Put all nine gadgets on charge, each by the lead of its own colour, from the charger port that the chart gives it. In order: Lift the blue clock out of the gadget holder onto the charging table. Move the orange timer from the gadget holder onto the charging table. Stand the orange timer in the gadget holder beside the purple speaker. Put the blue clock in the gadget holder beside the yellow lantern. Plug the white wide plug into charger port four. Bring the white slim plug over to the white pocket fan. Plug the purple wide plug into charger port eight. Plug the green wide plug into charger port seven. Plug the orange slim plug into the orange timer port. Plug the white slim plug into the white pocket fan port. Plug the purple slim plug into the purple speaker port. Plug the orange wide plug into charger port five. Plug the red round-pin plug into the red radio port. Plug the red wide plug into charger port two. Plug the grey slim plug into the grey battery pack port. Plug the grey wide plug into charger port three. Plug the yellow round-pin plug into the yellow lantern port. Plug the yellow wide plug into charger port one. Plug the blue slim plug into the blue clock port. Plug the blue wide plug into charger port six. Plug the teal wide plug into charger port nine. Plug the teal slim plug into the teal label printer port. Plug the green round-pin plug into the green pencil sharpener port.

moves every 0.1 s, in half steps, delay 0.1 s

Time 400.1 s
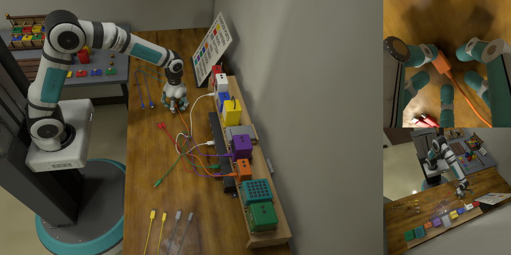C552 R483720463500600500542500409045t500470646i529491647m518525647r482525647l471490647e408602423

R500510498
hold
hold
R500508496500500500500t500497502i498500500m498498500r501498500l502501500
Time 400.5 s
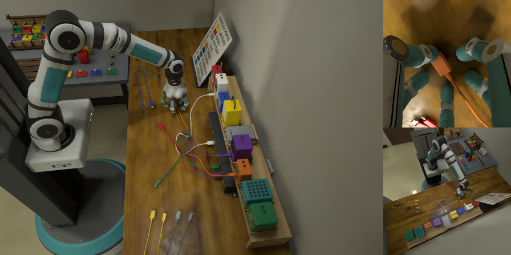C552 R483720463500600501542501409045t500470646i529491647m518525647r482525647l471490647e408602423

Rt500497501i495501500m497496500r503496500l505502500
R498504496m497496500r503496500
Ri495502500m497496500r503496500l505502500
R498504498i495502500m497496500r503496500l505502500
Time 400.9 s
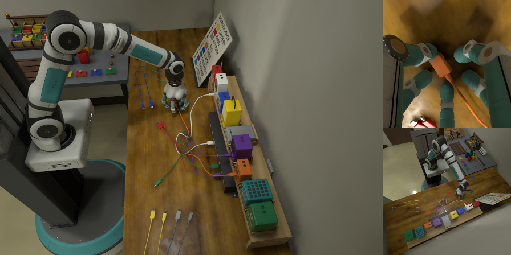C552 R484721462500600501542501409040t500468646i525492647m515521647r485521647l475492647e408602423

R498504498500500500500i495502500m497496500r503496500l505502500
Ri494502500m497496500r503496500l506502500
Ri494502500m497496500r503496500l506502500
R498504498502500500500i494502500m497496500r503496500l506502500
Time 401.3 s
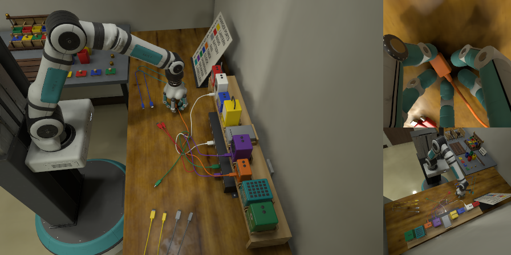C552 R484721462500600501542501409033t500468646i518494647m512516647r488517647l481494647e408602423

Rt500499501i494502500m497496500r503496500l506502500
R498506498m497496500r503496500
R498506498t500501500i497501498m499498499r501498499l503501498
Rm499499499
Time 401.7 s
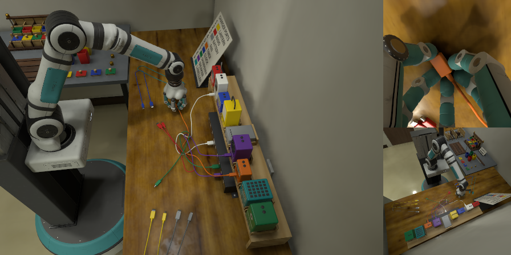C552 R484721462499600502542502409026t500468646i515496647m509512647r491513647l485496647e408602422

Rr500500499l503500498
Rm500500499
hold
R498502498t500502500i496501498m499499499r501498499l504501498
R498496498500500500500t500505499i491502496m496495497r504495497l509502496
R498488498t500505498i491502495r504494496l509502495
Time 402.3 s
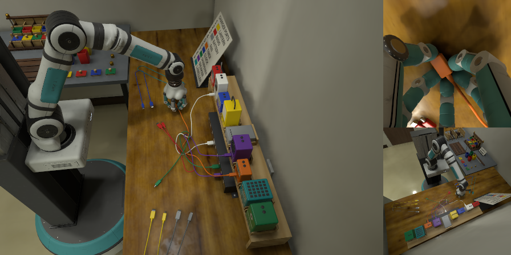C552 R483721463499600503542503409022t500470646i514497646m508511645r492511645l486497646e408602422

R498480496t500505498i490502495m496495497r504495497l510502495
R498476498500500500500t500505498m496495497
R498478498
R500480498
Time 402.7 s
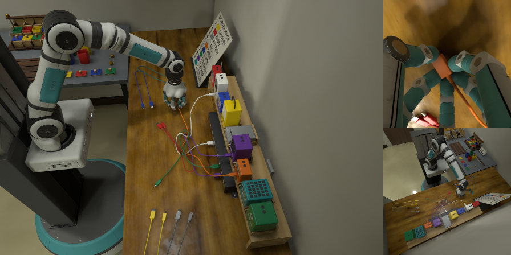C552 R483717462499600503542503409020t500471645i514497646m507510644r493510644l486497646e406601421

hold
hold
R498498500r504496497
Rl510503495
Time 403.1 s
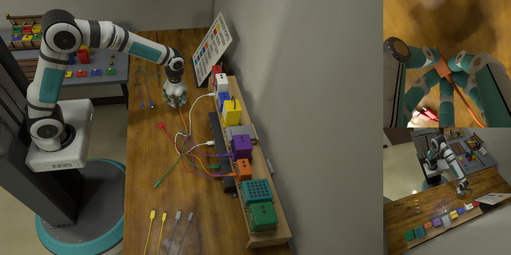C552 R484716462499600503542503409017t500474644i514496646m507509644r493509644l486496646e406600421

hold
Ri490503495
hold
Rt500500501i492502496m498498499r502498499l508502496
R498496498t500499501i493501497m499499500r501499500l507501497
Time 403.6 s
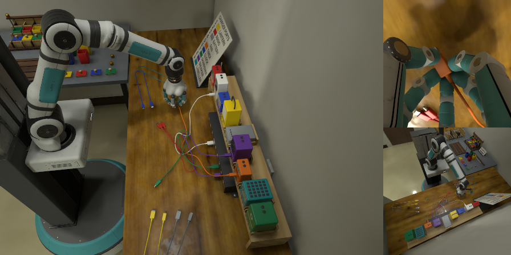C552 R484715462499600502542503409017t500474645i514496646m507509644r493509644l486496647e406600421

Ri494501498r501500500l506501498
R498496498t500499500m499499500r501500500l506501498
Rt500499501i495501498
Rm499500500r501500500l505501498
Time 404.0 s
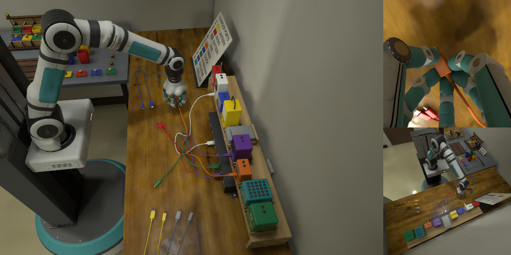C552 R483715462499600502542503409019t500473646i514496647m507510645r492510645l486496648e406600421

Rt500499501
Ri495501498r501500500
hold
Rt500503499i490502496m497496498r504496498l510502496
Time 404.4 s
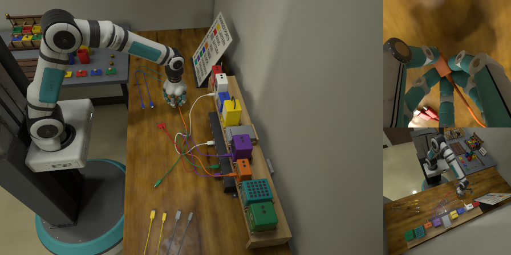C552 R483715462499600502542503409019t500472646i514496648m507510645r492510645l485496648e406600421

R498496498t500506498i486504493m494492496r506493496l514504493
Ri486504492m494492495r506492495l514504492
R500494498t500505498i485504492m494492495l515504492
Rr506493495
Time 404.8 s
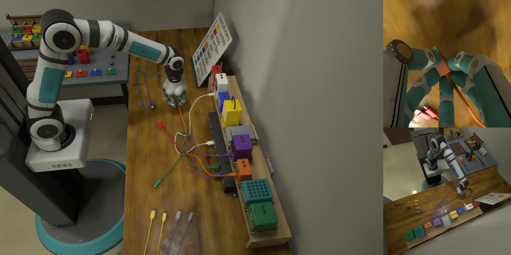C552 R483715462499600502542503409014t500476645i513496648m506508645r493508645l486496648e406600421

hold
hold
Rt500503499i487504493m495494497r505495497l514504493
R498496498t500501500i489503494m497496498r504497498l512503494
Rt500500501i490503495m498497498r503498498l510503495
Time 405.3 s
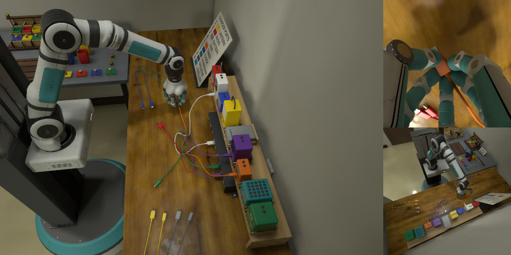C552 R484714462499600502542503409014t500476645i513496648m506508646r493508645l486496648e405600421

R498496498i491503496m498498499r503498499l509503496
Rr502499499
Ri491503496m498498499
Rm498498499r502498499l509502496
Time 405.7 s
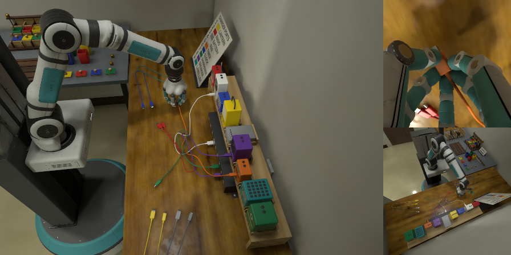C552 R484714462499600502542503409015t500476646i514496649m507509646r493509646l486496649e405600421

Rt500499500i492502496
Rt500501499i490503495m497497498r503497498l510503495
R498496498t500504498i485504492m494493495r506493495l515504492
Rt500506497i482505490m493490493r508491493l518505490
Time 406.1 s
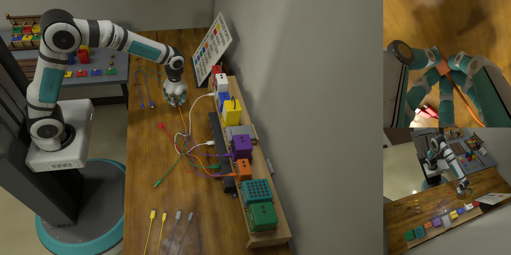C552 R483714462499600502542503409014t500476645i513496649m506508646r493508646l486496649e405600421

R498496500r508491494
R498496500m493491494
hold
hold
hold
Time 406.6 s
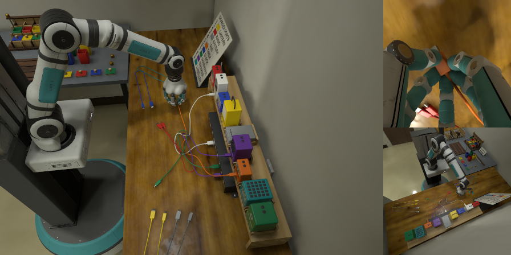C552 R483714462499600502542503409013t500476645i513496649m506507646r494507646l486496649e405600421

R500496498t500504498i485504492m495494495r505494495l515504492
Rt500503499i487504494m496496497r504496497l513504494
R498496498t500502500i489503495m497497498r503497498l511503495
R498496498t500501500i490503495m497497499r503498499l510503495
Rm497498499
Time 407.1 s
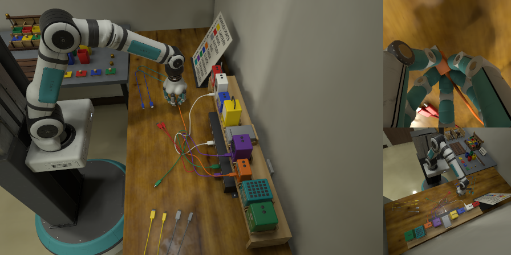C552 R483713462499600502542503409014t500476646i514496649m506508646r493508646l486496649e405600421

Ri490503496r503498499
Ri491502496m498497499l509503496
Rm498498499
Ri489503494m497496497r504496497l511503494
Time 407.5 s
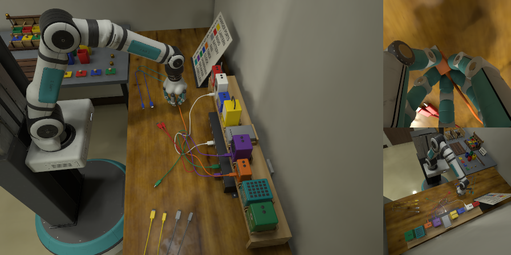C552 R484713462499600502542503409015t500476646i514496650m507509647r493509647l486496650e405600421

R498496498t500505498i484505491m494492494r507492494l516505491
Rt500508497i480506489m491489492r509489492l520506489
R498496498
R498496498i481505489
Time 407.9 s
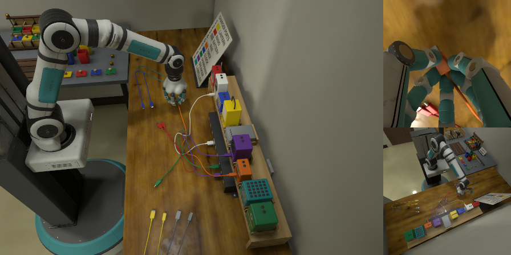C552 R483713462499600502542503409012t500476646i513497650m506507646r494507646l486496649e405600421

Ri480505489m492490493r508490493
hold
Rt500508496
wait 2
R500496500t500507497i482505490m493491494r507491494l519505490
Rt500505497i484504491m494493495r506493495l516504491
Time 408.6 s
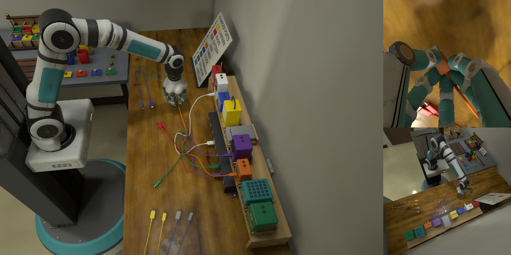C552 R484713462499600503542503409012t500476646i513497650m506507646r494507646l486496650e405600421

R498496498t500504499i486504493m495494497r505495497l514504493
R498496498t500503499i488503494m496495497r504496497l513503494
R498496498t500502499m497496497l512503494
Ri488503495m497496498r504496498
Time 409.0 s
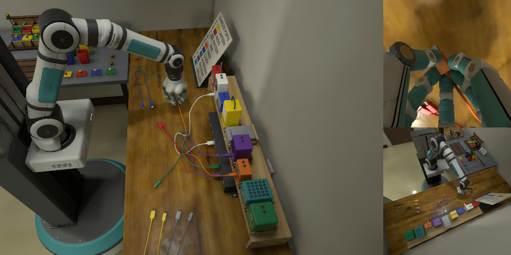C552 R484712462499600502542503409013t500476647i513496650m506507647r493508647l486496650e405600421

Rt500502499i489503495r504497498l511503494
Ri489503495m497497498r503497498l511503495
Ri489503495
Rt500503499i487503494m496495497r504495497l512504494
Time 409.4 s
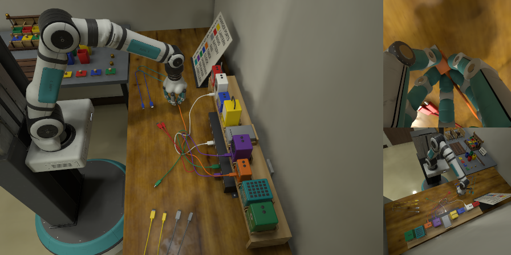C552 R483712462499600502542503409014t500476647i513496651m507508647r493508647l486496650e405600421

R498496498t500506498i483505491m493492494r507492494l517505491
Rt500509496i479506488m491488491r510488491l521506488
R498496498i478506488
R498496498t500509496m491489492l521506488
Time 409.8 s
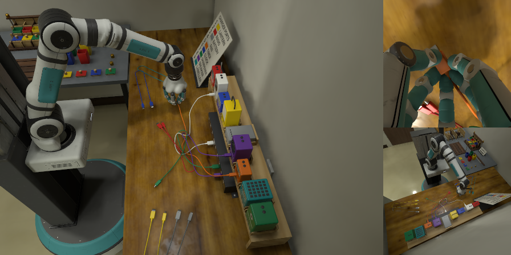C552 R483712462499600502542503409012t500476647i513497650m506506647r494507647l486496650e404600421

hold
hold
R500512500498500498500i479506489l521506489
R500526498496500498500t500508496i480506490m492491493r508491493l520506490
R500526496496500498500i481505491m493491494r507491494
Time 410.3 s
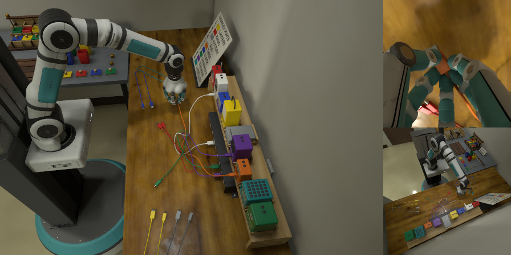C552 R483714462500600501541501409011t500476647i513497651m506506647r494507647l486496650e405600421

R500520494m493492494r507492494l519505490
R500514492t500507497l518505491
R502510492t500501500i481505491m493493495r507493495
R500506494
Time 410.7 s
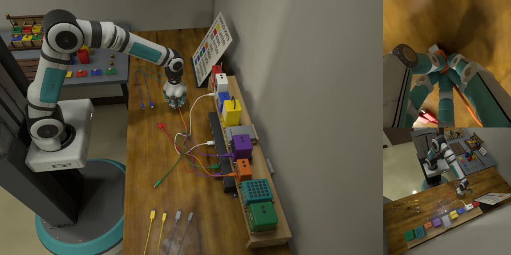C552 R484718461500600500541500409006t500483643i513496652m505505646r494506646l486496651e407601422

Rl519506491
hold
Ri482506492l519506492
hold
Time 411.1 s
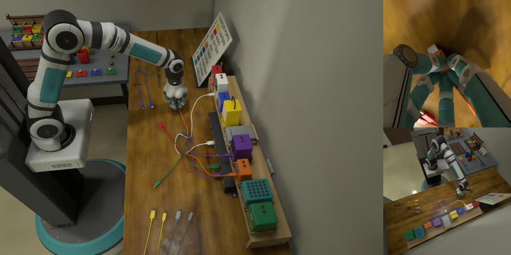C552 R484719461500600501541500409006t500483643i513496652m505506647r494506647l486496652e407601422

Rm494493495
R498498498t500497501i489503494m498498497r503498497l512503493
Rt500493502i502499495m505508499r496508499l496498497
Rt500491502i512495494m509515499r491514499l489495494
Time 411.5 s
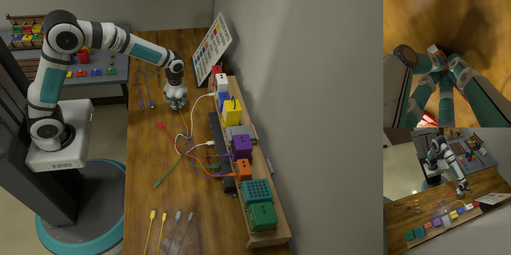C552 R484719461500600500541500409012t500480645i513496652m507508647r493508647l485496652e407601422

Rt500493502i515494495m509515500r491515499l485494496
Ri514495496l489495495
R498496498t500501501i504499500m502503501r498503501l497499499
R498494498t500498500i502499500m502502500r498502501l499500500
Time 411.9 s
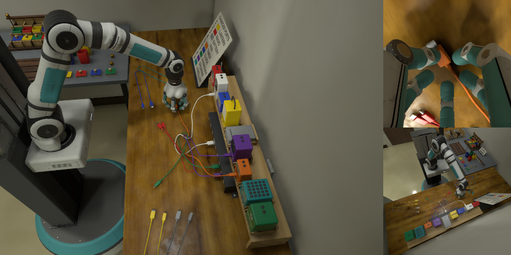C552 R484719461500600500542500409037t500474647i526492646m515521647r484522646l474491646e407601422

R498488498t500497500i501499501m502502500r498502501l498500501
R500474500t500494500i505498500m503505500r497504500l495499500
R500458500t500499500i501500500m501501500r499501500l499499500
R498448498t500497500i503499500m502503500r498503500l497499500
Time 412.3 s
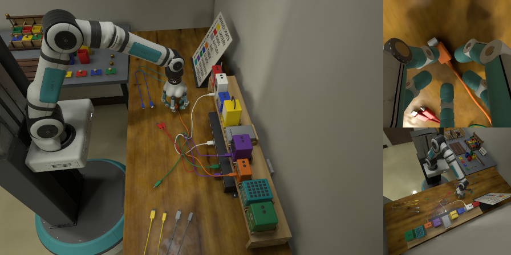C552 R484715461500600500542500409044t500470647i528490646m517524647r482524647l472491646e405600421

R498448498t500496500i504499500m502503500r498503500l496499500
R498466498l496499500
hold
R500498498i501500500m501501500
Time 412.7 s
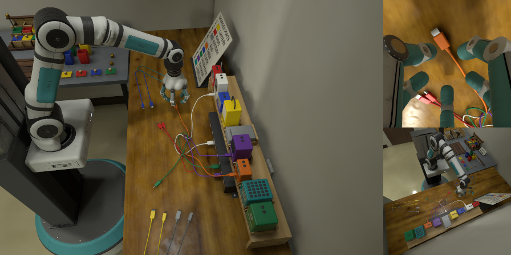C552 R484706461500600500542500409051t500466647i532490646m519527647r481527647l468490646e402598419

hold
R498500498t500502500i499501500m499498500r501498500l501500500
R498520502500506500500t500503499i496501499m498497499r503496499l503501499
R500540504500512500500t500511496i485505494m490487494r510486493l515505494
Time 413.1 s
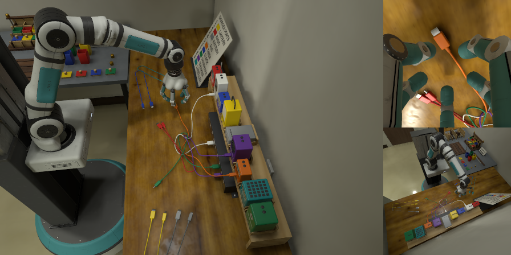C552 R484707461500600500541500409050t500467647i532490646m519527647r481526647l468490646e403599420

R500544502t500501500i498500500m499499500r500499500l502500500
R498536500t500505498i493502497m495494497r505494497l507502497
R498528500t500496502i506498503m504505503r496506503l494498503
R498520498r497505502
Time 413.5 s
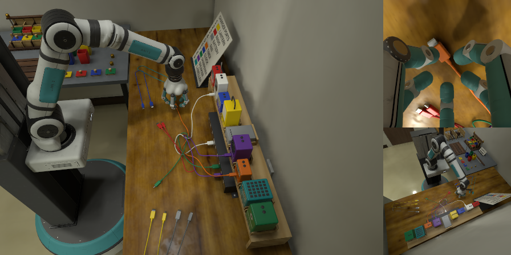C552 R484716462500600500537500407035t500473645i524492644m514520644r486520644l476492644e407601422

R498514498
R498510498
R498508498
R498508498
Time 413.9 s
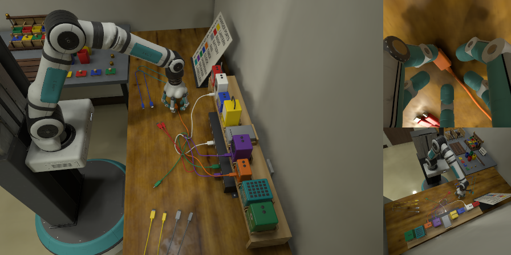C552 R484720462500600500537500407045t500469646i529490646m518524647r482525646l471490646e408602423

R500508498
R500510496
hold
Rt500499501
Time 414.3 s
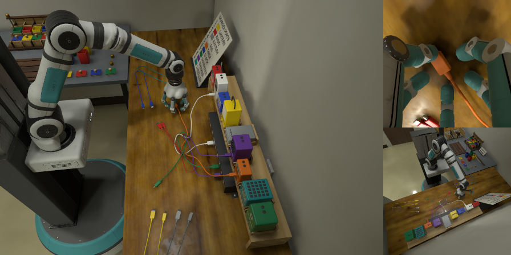C552 R484720462500600501537501407045t500470646i529490646m518524647r482525646l471490646e408602423

R498508496498502500500
Rt500499502
hold
Rt500498501i499501500m499499500r501499500l501500500
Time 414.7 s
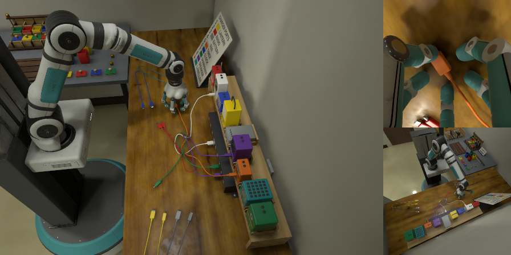C552 R484720462500600501536501407045t500470646i529490646m518524647r482525646l471490646e408602423

Ri496502500m497496500r503496500l504501500
R500510496498500500500
Ri495501500m497496500r503496500l504502500
Ri495501500m497496500r503496500l504502500
Ri495501500m497496500r503496500l504502500
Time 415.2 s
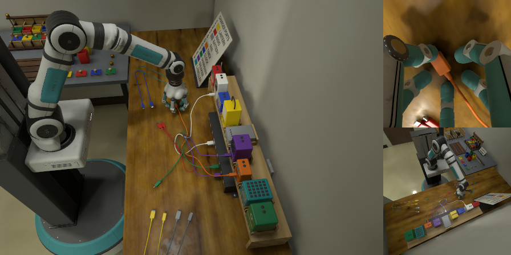C552 R484721462499600502536502407039t500468646i525492647m515520647r485521647l475492646e409602423

Ri495502500m497496500r503496500l505501500
R498504496500500500500i495502500m497496500r503496500l505501500
Ri495502500m497496500r503496500l505501500
R498504496500500500500i495502500m497496500r503496500l505502500
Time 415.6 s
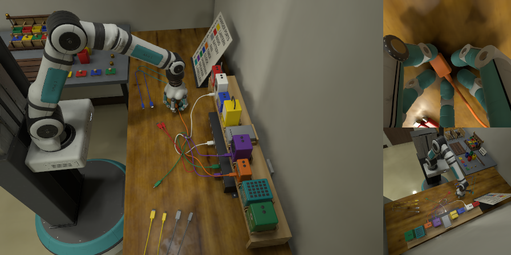C552 R484721462499600502536502407032t500468646i519494647m511516647r488516647l480493647e409602423

Ri495502500m497496500r503496500l505502500
R498504498500500500500i495501500m497496500r503496500l505502500
Rt500501500i498500499m499498499r501498499l502501499
R498504496500500500500t500502500i498500499m499498499r501498499l502501499
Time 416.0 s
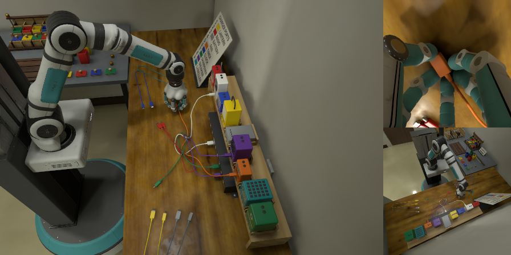C552 R484721462499600502536502407024t500468646i514496647m508511647r492512647l484495647e409602422

Rt500503500
Ri497500499l503500499
hold
hold
R498496496t500504499i496501498m498498499r502497498l504501498
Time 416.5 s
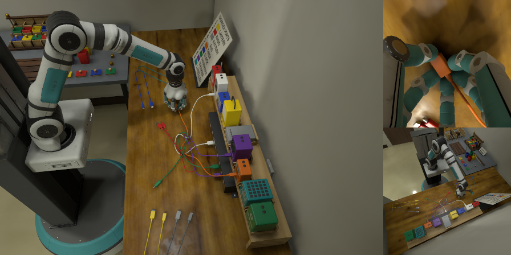C552 R484721462499600503536503407023t500469647i514496647m508510646r492511646l485496647e409602422

R498488496t500507498i491502495m496494496r505493496l509502495
R500482498i490503495m495494496l510502495
R500478498t500506498m496494496r505494496
R498478498t500504499i490503495m496495497r504495497
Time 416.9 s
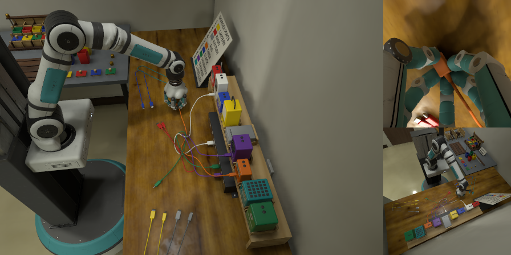C552 R484718462499600502536502407015t500475645i513496647m506508645r494508645l486496646e407601422

R498480498t500503499m496495497r504495497l510503495
R498486500
Rt500502499i489503495m496495497r504495497
hold
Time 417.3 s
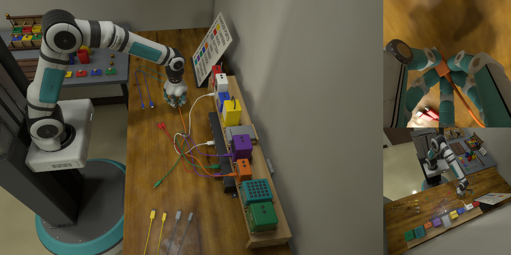C552 R484715462499600502536502407014t500476645i513496647m506508645r494508645l486495646e406601421

hold
R500494490i490503495
R501490480r504496497l509503496
R501482468t500501500i491503495m497496498
